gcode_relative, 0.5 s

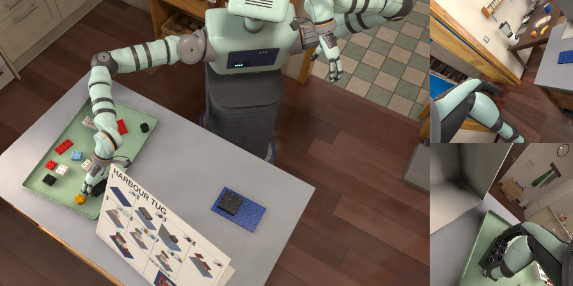R 550 -578 25, 0 0 -100, 62 -79 0, 59, tips 13 5 104, 18 76 106, 3 76 106. L 382 158 334, 0 0 -100, -91 -42 0, 81, tips 13 10 103, 18 -89 104, 3 -90 105. Base. Camera 1121 -257 1199, -51 6 -86, 11 99 0

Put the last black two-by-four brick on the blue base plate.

T1 G91 G1 X-12.5 Y15.6 Z36.8 A-0.2 B0.1 C0.3 S44.0
T1 M100 (index) -0.9 -1.8 -0.8
T1 M100 (middle) 0.0 -1.2 -1.2
